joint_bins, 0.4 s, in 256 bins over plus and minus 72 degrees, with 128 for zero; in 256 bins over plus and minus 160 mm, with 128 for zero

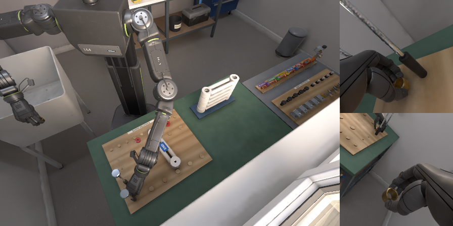R joints 71 80 -87 126 68 -43 17, 437 -249 985, 0 1 -100, 81 58 0, 19, tips 14 22 104, 21 54 106, 5 52 105, -8 36 47, -18 36 43. L joints 54 26 -70 45 81 -25 -22, 676 199 810, 13 -6 -99, -88 45 -14, 21, tips 12 -20 105, 20 -53 106, 5 -54 105, -8 -34 56, -18 -33 50. Torso joints 788. Base. Camera 785 354 1642, -54 -1 -84, -5 100 2

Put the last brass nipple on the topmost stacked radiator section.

129 98 132 128 114 111 150 12 128 128 128 128 128 128 128 128 128 128 128 128 128 128 128 131 142 121 153 114 125 154 13 129 123 126 128 131 127 128 131 127 128 128 126 129 128 126 128 128 128 128
